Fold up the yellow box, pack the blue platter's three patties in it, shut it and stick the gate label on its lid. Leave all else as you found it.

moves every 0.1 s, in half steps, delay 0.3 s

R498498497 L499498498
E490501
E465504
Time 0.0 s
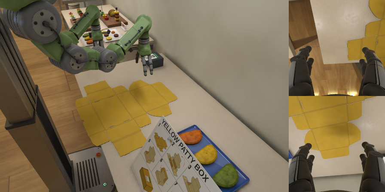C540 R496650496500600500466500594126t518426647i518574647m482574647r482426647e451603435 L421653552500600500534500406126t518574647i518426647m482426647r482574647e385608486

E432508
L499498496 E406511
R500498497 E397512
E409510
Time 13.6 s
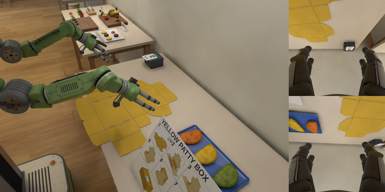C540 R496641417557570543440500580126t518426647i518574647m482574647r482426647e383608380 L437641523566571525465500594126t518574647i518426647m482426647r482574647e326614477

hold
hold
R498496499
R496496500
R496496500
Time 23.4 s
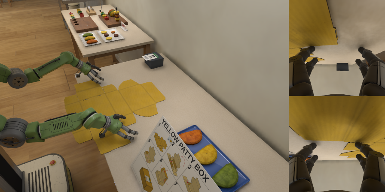C540 R474696419559571540445499583100t519439647i518555648m482563647r482437646e362656379 L415697541567571521470500595112t519563646i518435646m482438647r482562647e314657479

R498512499 L496510500500500500500i500508502
R493510501
R483512499i500505499 L494510499
R475510497498502499500i500506499 L493510497499502502500
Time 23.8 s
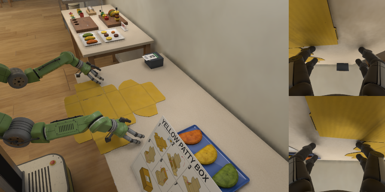C540 R482696413559571538443503582105t519437646i518559647m482563647r482437646e368655378 L415697541567571521470500595112t519564646i518437646m482438647r482562647e314657479

R470510497 L490510498t500499500
R473510501497502501500i500506499 L488510501501502503500
R476510509 L485510508501502503500
R478510518i500506499 L483510516
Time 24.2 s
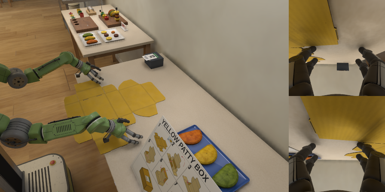C540 R480696412560570538444502583107t518437647i518560647m482563647r482437646e365655378 L415697541568570521471500596110t519564646i518438647m482438647r482562647e314657478

R480510524i500507499 L483510521t500500501i500505501
R483510527 L484510524
R484510528i500508499 L486510524i500504500
R484510525i500509498 L488510521t501502500
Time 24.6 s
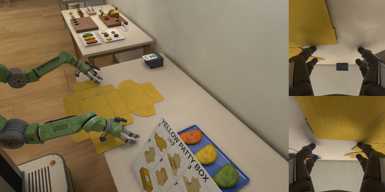C540 R476697414560571537446502584107t518437647i518560647m482563647r482437646e362656378 L413697543568570520471501596108t518562646i518438647m482438647r482562647e314657479

R486510520 L490510515
R491510514i500509498 L490510511t501503499
R493510510 Li500504501
hold
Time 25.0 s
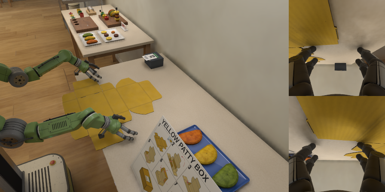C540 R473697419560571538445502584108t518437647i518561647m482563647r482437646e360657379 L411697548568571520472500596108t518561647i518438646m482438647r482562647e314657481

Ri500508498 Lt501502499
Ri500509498
R496506503t500503500i500501500m500498500r500503500 L496506503
R503488504t500509500i500492500m500492500r500509500 L497488505t502501500
R510468502498498499500t500512500i500488500m500488500r500512500 L502470505499498502500t501497500i500507501m500503500r500498500
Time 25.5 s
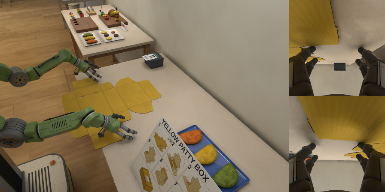C540 R473697420560571538445502584109t518437647i518563646m482563647r482437646e360657379 L410697549568571520471500596110t518563646i518437646m482438647r482562647e314657481

R505464498502486496500i500488500m500488500r500512500 L510462483495486502500t500493501i500509501m500509501r500492501
R489476490507472494500t500506500i500488500m500488500r500512500 L515470454488474506500t499478502i500527501m500530501r500471501
R480484486510464494500t500504500i500487500m500488500r500512500 L517478437483468507500t499497501i500499500m500501500r500498500
R478486485512464494500t500504500i500488500m500488500r500512500 L520478434483466507500t499490501i500513500m500514500r500485500
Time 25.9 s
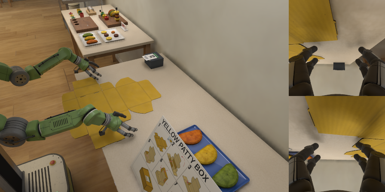C540 R474693421559571538443503582092t518447647i518555646m482554647r482446646e361656380 L411693550567572521470501595104t519562646i518442647m482439647r482562647e314656482

R477486487511464496500t500506500i500488500m500488500r500512500 L519484436483466507500t500509498i500486498m500486498r500513498
R473488487511464496500t500508500i500488500m500488500r500512500 L519486441481466507500t500506499
R464488483512464497500t500509500i500488500m500488500r500512500 L519488441481466507500m500488499
R457488479515464496500t500510500i500488500m500488500r500512500 L521488441481468507500i500494499
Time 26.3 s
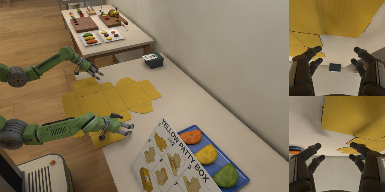C540 R470690418550565557425500566072t518452647i518541646m482540647r482460646e362656377 L415689537557577527448509585080t518550648i518454648m482454648r482547648e316654478

R446484474517466497500t500512500i500488500m500488500r500512500 L522488440481468507500r500502500
R433486468519468498500t500512500i500488500m500488500r500512500 L520490439483466508500
R420488464521470499500t500512500i500489500m500493500r500510500 L520490439483466508500
R409488459521472499500t500512500i500495500m500494500r500505500 L519494441481466507500
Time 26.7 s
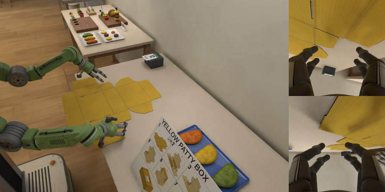C540 R462687415535558574410497544047t518464647i518527647m482526647r482474647e363656373 L419687524546584529429516568099t518558647i518443647m482442647r482558646e320651475

R403492456521478501500t500512500i500495500m500496500r500504500 L523494442481466507500
R402498456521482503500t500504499i500493498m500492498r500507498 L523498442481466507500
R401508457522482504500t500512495i500478491m500478491r500521491 L523498442481466507500
R401520457526484506500t500501500i500499500m500498500r500501500 L521500441481466507500
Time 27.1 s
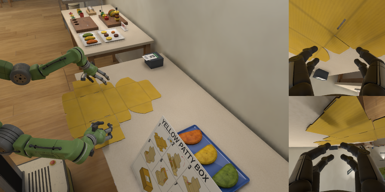C540 R444683407519546587403494525021t518479647i518516647m482517647r482484647e358656370 L423685511534589529413519546100t518558647i518442646m482442647r482558647e328647473

R408538461530484507500t500510497i500490496m500489495r500510496 L523502442481468507500
R418558468531486508500t500496503i500511505m500508503r500492503 L524504440481468507500
R434582480531488510500t500498502i500508503 L524506440481466507500
R452596495531490510500 L522506444483466508500
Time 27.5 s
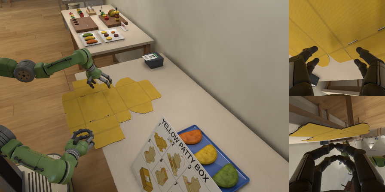C540 R424686398509530595401489513002t518487645i518505643m482507645r482492644e349657370 L428686499523594524404518520100t518558647i518442646m482442647r482558647e338640471

R463594522527490508500 L521510446483466508500
R468584549523490508500 L521512446481468507500
R471564575515490510500 L520516448481468507500
R471544593510490507500 L519520451481466507500
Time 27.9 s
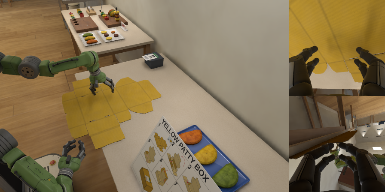C540 R411702395500507600402482501011t518486647i518513646m482513647r482487646e352659367 L433687486513598516401514493100t518558647i518442646m482442647r482558647e348633469

R472526602506492505500 L515532459481466507500
R474514605502492505500 L513542468482468505500
R478506607500492504500 L507542481489480504500
R479500601499494502500 L501534494496494500500
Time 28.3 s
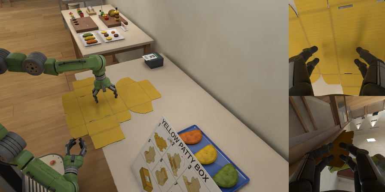C540 R405714412492494600403477491012t518486647i518514647m482514647r482486646e358663367 L438692475504600505406506468100t518558647i518442646m482442647r482558647e357626467

R486498562499496502500 L497528501
R492494521 L493530501
R490476498496498509500 L491532500r500497501
R482458491491496518500 Lr500496502
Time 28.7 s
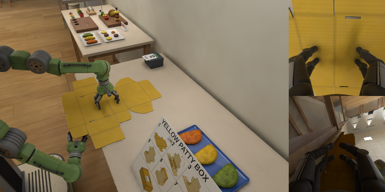C540 R401716431487493599404475486012t518486647i518514647m482514647r482486646e356665373 L440699471501600499410501456100t518558647i518442646m482442647r482560646e363624467

R482454491487494527500 Lt500499500
R489460495485492533500 Lr500495502
R496464498486492535500
R500462500486492535500 Lr500494502
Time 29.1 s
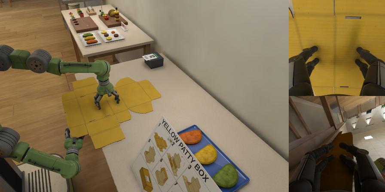C540 R398711433485495599407468484012t518486647i518514647m482514647r482486646e349665374 L440699471501600499410501457101t518559647i518442646m482442646r482561645e364623468

R504462502484492534500
R505464503485492533500m500503500 Lr500493503
R507468503482494533500m500504501
R511470505482496533500m500505501 Lr500492503
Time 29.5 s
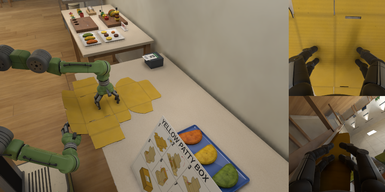C540 R396703432479503598420442485012t518486647i518514647m482512646r482486646e343663374 L440699471501600500410501457101t518559646i518442646m482442646r482561645e364623467

R514470507482496533500m500506501 Lm500500501
R514474509480498533500m500506501 Lt500499500r500491503
R515476510478502532500m500506501
R515478510476504531500 Lt500499500r500491503
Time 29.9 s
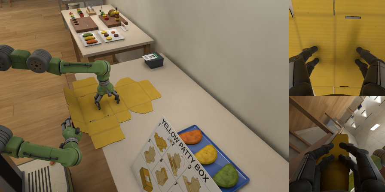C540 R398696432474510596437423491012t518485647i518514647m482512646r482486646e343661374 L440699471501600500410500457101t518558647i518442646m482442646r482560646e364623467

R517480510476506531500m500505502r500501500 Lr500490503
R522482510477508529500 Lt500501500m500501501
R523482511477508529500
R525484512477508529500m500501501 Lr500490503
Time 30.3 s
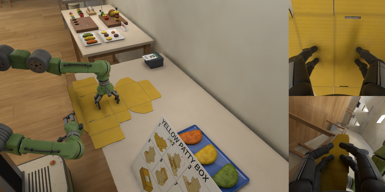C540 R400692434472519594457410506012t518485647i518514647m482515646r482485647e344659374 L440699471500600500410500457100t518557647i518442646m482441646r482560646e364623467

R525488512476510528500 Lm500502501
R527490513476512528500m500499500r500503499 L495532502r500490503
R530492512476512526500m500497499
R532494513477512525500m500497499 Lr500489503
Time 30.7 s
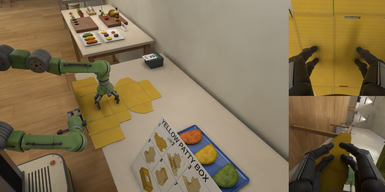C540 R403689436471528592476405521012t518485647i518514647m482517648r482485647e346656375 L440699471500600500410500457101t518558647i518442646m482441647r482559646e364623467

R535498514474512518500 Lm500502500
R536500517471510510500
R525502512479506503500 Lm500503500
R514502507492502498500 Lr500488502
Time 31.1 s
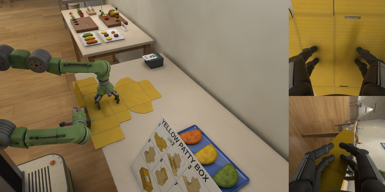C540 R409688438472539588500409541012t518485647i518514647m482515647r482486647e350654375 L440699471500600500410500457101t518558647i518442646m482441647r482560647e365623467

Lm500503501
Rr500499500 Lr500487502
R500504500503498499500
R490504493512496499500 Lr500487503
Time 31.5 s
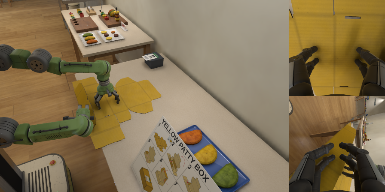C540 R413688440474549583505414551012t518485647i518514647m482515647r482488646e353653377 L440699471500600499410500457101t518558647i518442646m482441646r482560646e365623467

R480504486522494495500r500498501 Lr500486503
R476506486526490488500 Lm500504501
R478508490523488480500r500496502 Li500500501
R479510492520488476500r500496502 Lr500485503
